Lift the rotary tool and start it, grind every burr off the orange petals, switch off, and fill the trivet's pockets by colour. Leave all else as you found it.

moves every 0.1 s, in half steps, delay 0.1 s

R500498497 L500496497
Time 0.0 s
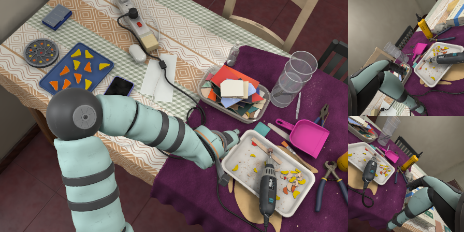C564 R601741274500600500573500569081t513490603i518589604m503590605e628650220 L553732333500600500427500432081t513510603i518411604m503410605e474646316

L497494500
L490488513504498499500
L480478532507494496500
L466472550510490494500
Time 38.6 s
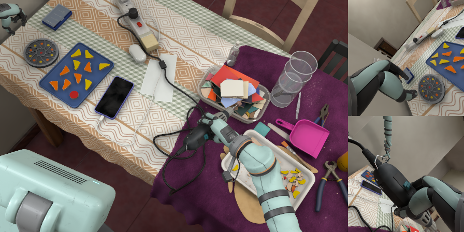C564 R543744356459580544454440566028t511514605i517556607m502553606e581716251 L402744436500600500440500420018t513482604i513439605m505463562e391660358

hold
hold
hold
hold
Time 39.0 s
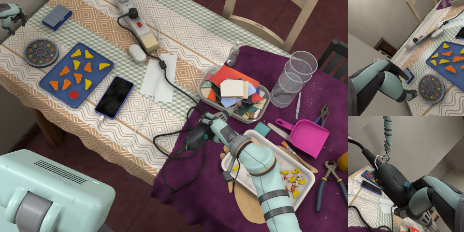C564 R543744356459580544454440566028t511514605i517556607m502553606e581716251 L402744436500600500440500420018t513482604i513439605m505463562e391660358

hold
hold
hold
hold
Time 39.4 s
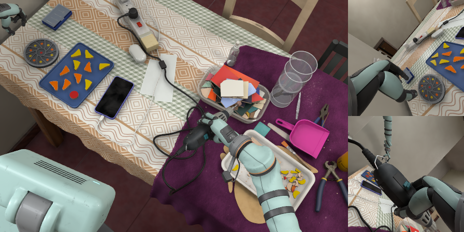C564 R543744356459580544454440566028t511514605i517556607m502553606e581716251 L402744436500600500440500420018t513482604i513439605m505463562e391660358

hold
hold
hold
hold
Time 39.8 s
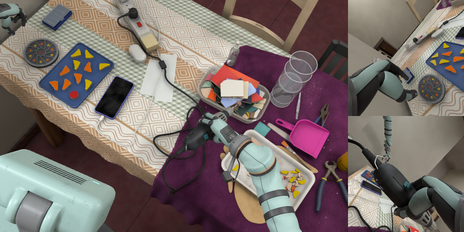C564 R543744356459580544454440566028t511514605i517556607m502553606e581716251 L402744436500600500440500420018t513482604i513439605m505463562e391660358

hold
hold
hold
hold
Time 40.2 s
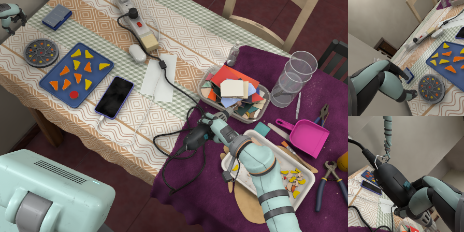C564 R543744356459580544454440566028t511514605i517556607m502553606e581716251 L402744436500600500440500420018t513482604i513439605m505463562e391660358

hold
hold
hold
hold
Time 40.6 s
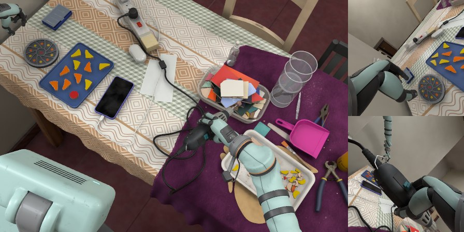C564 R543744356459580544454440566028t511514605i517556607m502553606e581716251 L402744436500600500440500420018t513482604i513439605m505463562e391660358

hold
hold
hold
hold
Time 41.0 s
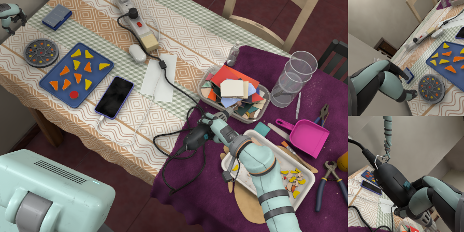C564 R543744356459580544454440566028t511514605i517556607m502553606e581716251 L402744436500600500440500420018t513482604i513439605m505463562e391660358

hold
hold
hold
hold
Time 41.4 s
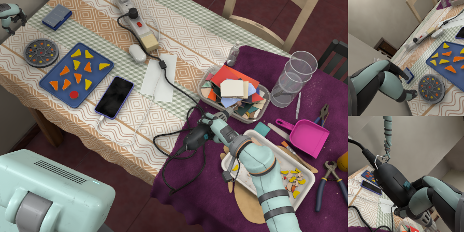C564 R543744356459580544454440566028t511514605i517556607m502553606e581716251 L402744436500600500440500420018t513482604i513439605m505463562e391660358

hold
hold
hold
hold
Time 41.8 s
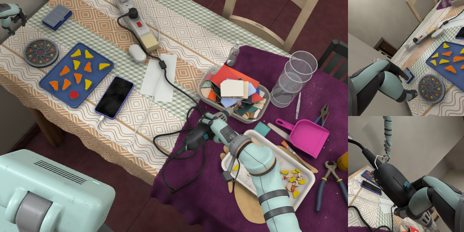C564 R543744356459580544454440566028t511514605i517556607m502553606e581716251 L402744436500600500440500420018t513482604i513439605m505463562e391660358

hold
hold
hold
hold
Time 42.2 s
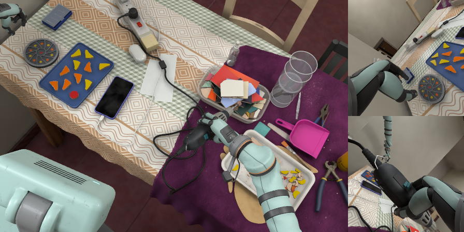C564 R543744356459580544454440566028t511514605i517556607m502553606e581716251 L402744436500600500440500420018t513482604i513439605m505463562e391660358

hold
L502496496500498497500
L507496496498492491500
L520494496493484480500
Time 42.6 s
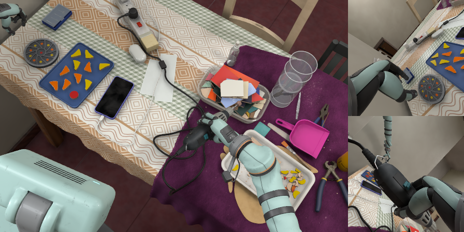C564 R543744356459580544454440566028t511514605i517556607m502553606e581716251 L403744436502600499441501419018t513482604i513439605m505463562e390660358

L536492496489472465500
L547488497484460450500
L557482499477450436500e484512506
L565474503468442422500e484516506
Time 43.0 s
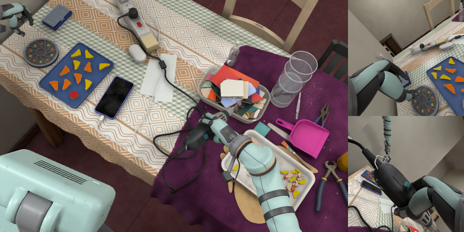C564 R543744356459580544454440566028t511514605i517556607m502553606e581716251 L413743436533594493464506407018t513482604i513439605m505463562e387662358

L569466507458436410500e477520507
L566454512449432399500e471522506
L554444517442430389500e467524504
L541442523435430380500e465530506
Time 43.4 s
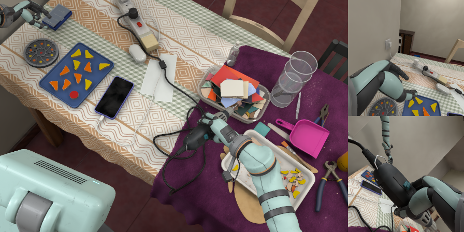C564 R543744356459580544454440566028t511514605i517556607m502553606e581716251 L428735439583556496505485401018t513482604i513439605m505463562e383664359

L526442528429434374500e464536507
L507446530427440368500e463538505
L489456530427444365500e464542507
L473472530427446365500e464546507
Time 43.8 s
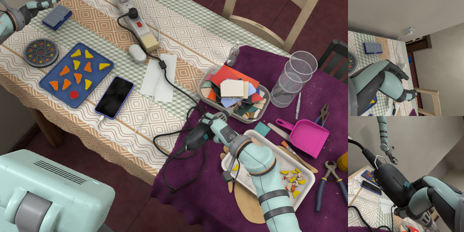C564 R543744356459580544454440566028t511514605i517556607m502553606e581716251 L433719448584465542500422437018t513482604i513439605m505463562e374673360

L462490527427450365500e465550506
L457512518430452365500e468552506
L460532508430452368500
L466550497430452371500
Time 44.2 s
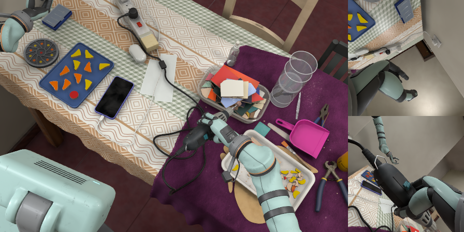C564 R543744356459580544454440566028t511514605i517556607m502553606e581716251 L425718455518449584441426468018t513482604i513439605m505463562e369680360

L476564484432452377500
L485572473434452388500e474564504
L496576464436454400500e477566504
L507578452438458411500e485560504
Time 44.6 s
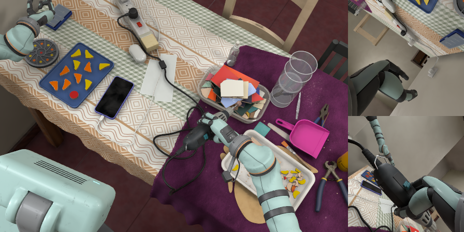C564 R543744356459580544454440566028t511514605i517556607m502553606e581716251 L418735453461511591409484463018t513482604i513439605m505463562e364691361

L519574445438462421500e491558505
L528566440439464431500e493556504
L537556435441470443500e495552504
L541544434445476450500e498546504
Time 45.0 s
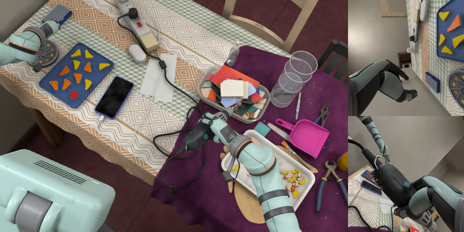C564 R543744356459580544454440566028t511514605i517556607m502553606e581716251 L423756440466578553427513433018t513482604i513439605m505463562e360706362

L541532434450482456500e498542501
L540522439456486464500e503540503
L536516446460488471500e503534503
L529508454468492477500e507526505
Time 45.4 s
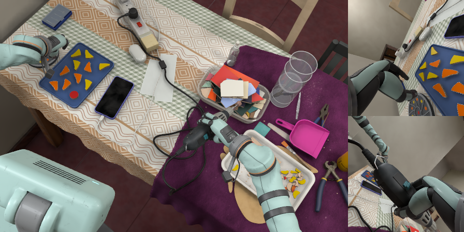C564 R543744356459580544454440566028t511514605i517556607m502553606e581716251 L432763427486597521439508421018t513482604i513439605m505463562e360712362

L523502465477496483500e505520503
L513498476484498487500
L507498486492498494500
hold
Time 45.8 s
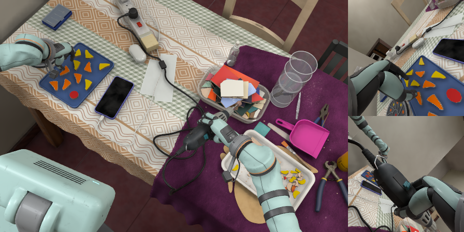C564 R543744356459580544454440566028t511514605i517556607m502553606e581716251 L438765419499600501443501418018t513482604i513439605m505463562e360716362

hold
L497496497
L497496497500500500500
hold
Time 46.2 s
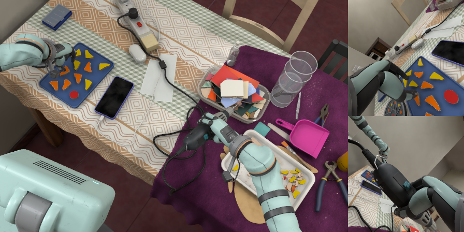C564 R543744356459580544454440566028t511514605i517556607m502553606e581716251 L439765418500600500444500417018t513482604i513439605m505463562e360716362

R499494496
R495496491494500502500
R489498483488498505500
R479500476481498508500
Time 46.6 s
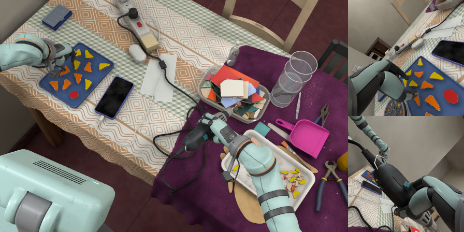C564 R543744356458580543455441567028t511514605i517556607m502553606e581715251 L439765418500600500444500417018t513482604i513439605m505463562e360716362

R470502468472496513500
R466502463468496514500
R468504462465496514500
R468506462465496514500
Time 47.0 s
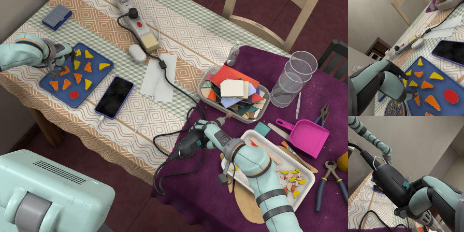C564 R536746349450583526458451576028t511514605i517556607m502553606e581710250 L438765418500600500444500417018t513482604i513439605m505463562e360716362

R468506462466496516500
R469506463466496516500
R470504465469494513500
R477502473477496509500
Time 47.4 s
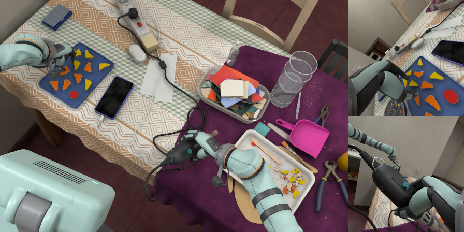C564 R529749341440580503461467586028t510514605i517556607m502553606e581706251 L438765418500600500444500417018t513482604i513439605m505463562e360716362

R484500482485498507500
R492498491493498504500
hold
R500494497500500500500
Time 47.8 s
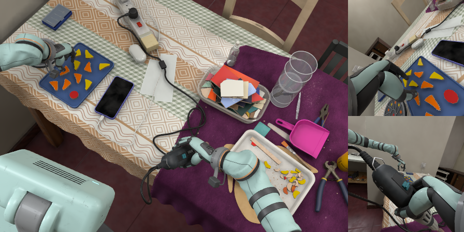C564 R525750337435576491460476589028t510514605i517556607m502553606e581705252 L438765418500600500444500417018t513482604i513439605m505463562e360716362

hold
hold
hold
R502494496
